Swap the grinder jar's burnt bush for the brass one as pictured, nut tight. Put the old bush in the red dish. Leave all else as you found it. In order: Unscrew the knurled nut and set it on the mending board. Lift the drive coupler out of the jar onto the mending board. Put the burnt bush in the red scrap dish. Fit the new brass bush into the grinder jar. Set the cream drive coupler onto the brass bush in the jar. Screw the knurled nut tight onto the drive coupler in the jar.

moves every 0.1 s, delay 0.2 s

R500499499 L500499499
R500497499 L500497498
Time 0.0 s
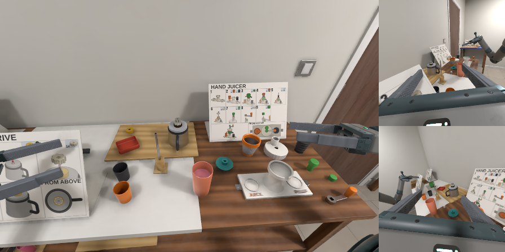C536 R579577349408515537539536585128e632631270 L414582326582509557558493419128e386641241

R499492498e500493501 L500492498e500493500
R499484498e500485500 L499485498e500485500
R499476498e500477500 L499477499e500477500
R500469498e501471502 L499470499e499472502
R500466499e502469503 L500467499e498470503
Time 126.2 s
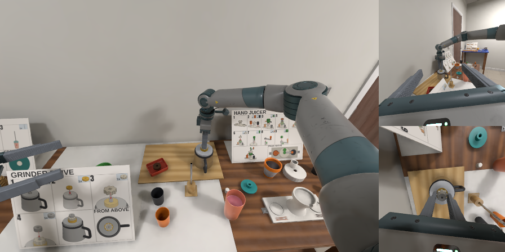C536 R520648407500600500485500401034e584556356 L415583325582509557558493419128e387642240

R500498499500432500500
R500499499500432500500
R501500499500431500500
R500499499500431500500e497502501
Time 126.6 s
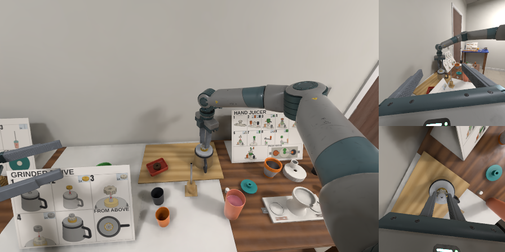C536 R520647407500600500559500419034e585556356 L415582325582509557558493419128e387642240

R500499499500431500500
R500498499500431500500
R500499499500431500500
R500499499500431501500
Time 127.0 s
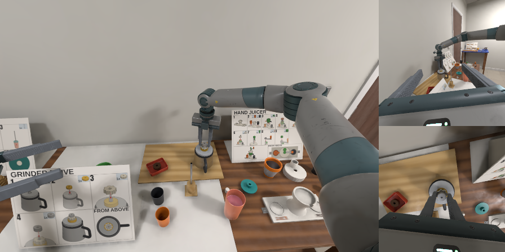C536 R520647407500600500599500484034e585557356 L415582325582509557558493419128e386642240

R501499499500431501500
R501499498500431500500e497500501
R501499498500431500500
R500499498500431500500
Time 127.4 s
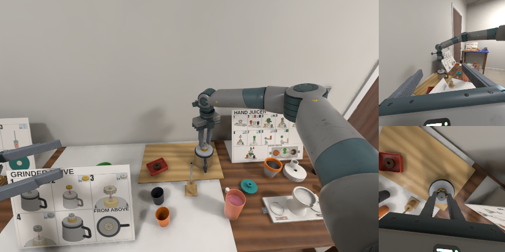C536 R520647407500600500587500550034e585558356 L415582325582509557558493419128e386641240

R500499499500431500500
R500499499500431500500
R500499499500431500500
R500499499500431500500
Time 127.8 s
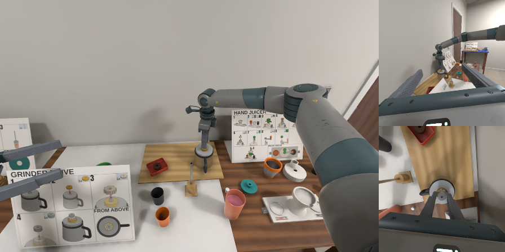C536 R520647407500600500518500598034e585558356 L415582325582509557558493419128e386642240

R501499499500431500500
R501499499500431500500e497502501
R500499499500431500500
R500498499500431500500
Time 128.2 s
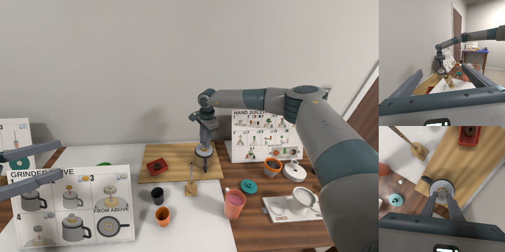C536 R520647407500600500443500582034e585559356 L415582325582509557558493419128e386642240

R500499498500431500500
R500499498500432500500e498501500
R500499498500432500500
R500498499500435500500
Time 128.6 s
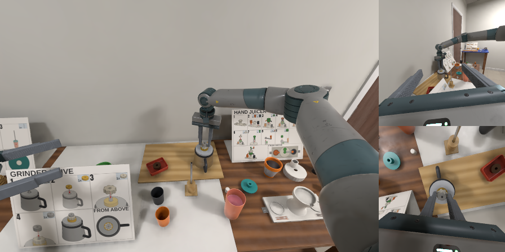C536 R520647407500600500402500519034e586559356 L415581325582509557558493419128e386641240

R500499499500452500500
hold
hold
R501499499500497500465
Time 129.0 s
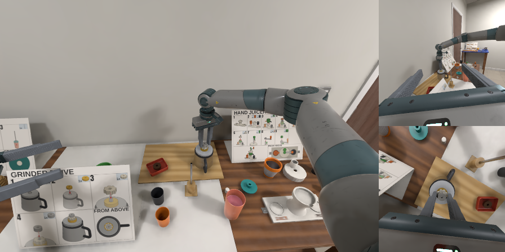C536 R520647407500600500411500455034e586560356 L415582325582509557558493419128e386642240

hold
hold
R501499499
R501499499500504500500
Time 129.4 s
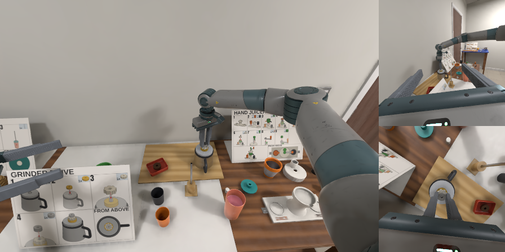C536 R520647407500600500413500450024e586560356 L415582325582509557558493419128e387642240

R501500499500523500500
R501500499500545500500
R501500499500562500500e495499502
R501500499500570500500
R501500499500572500500
